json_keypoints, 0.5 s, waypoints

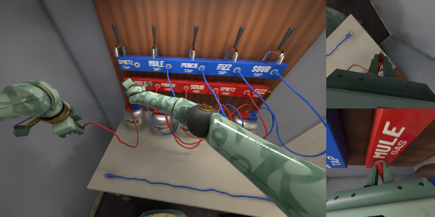R 696 186 266, 86 40 -30, -7 -50 -86, 15. L 402 334 244, 23 9 -97, 83 51 24, 14. Base. Camera 137 -1 615, 72 -1 -69, -2 -100 0
{"right": {"points": [592.8, 137.5, 302.7, 697.7, 194.3, 281.3, 695.2, 177.0, 251.4]}, "left": {"points": [374.7, 323.8, 360.5, 416.1, 342.9, 248.1, 387.7, 325.4, 240.0]}, "base": [0.0, 0.0, 0.000]}

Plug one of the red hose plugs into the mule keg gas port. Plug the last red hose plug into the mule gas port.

{"right": {"points": [591.3, 138.4, 301.8, 697.5, 197.2, 287.5, 694.7, 174.5, 247.7]}, "left": {"points": [373.8, 323.3, 360.3, 409.3, 338.7, 246.3, 392.8, 328.5, 241.5]}, "base": [-0.5, -0.1, 0.000]}
